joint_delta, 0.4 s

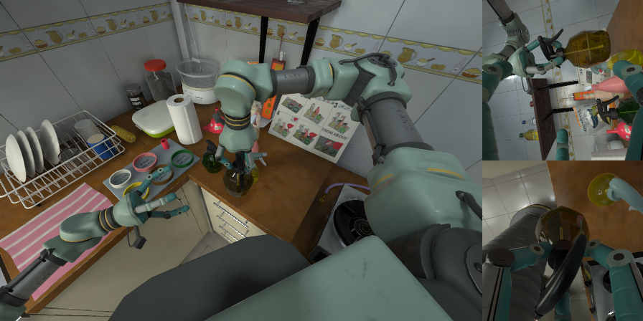R joints 95 39 -89 120 -121 111 -33, 420 -154 261, 0 0 -100, -21 -98 0, 32, tips 0 -23 145, 20 12 146, -22 14 147. L joints 31 46 -55 105 -39 47 83, 417 39 233, 5 -99 10, -28 -11 -95, 132, tips 0 74 147, 64 -37 146, -64 -37 147. Torso joints 500. Base. Head -22 49. Camera 99 -29 673, 61 -25 -75, -38 -92 0

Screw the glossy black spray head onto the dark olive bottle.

R558448458469561455116485t500514494i477491489m525489487 L515469474509446434477501t500500500i500500500m500500500 B500500500
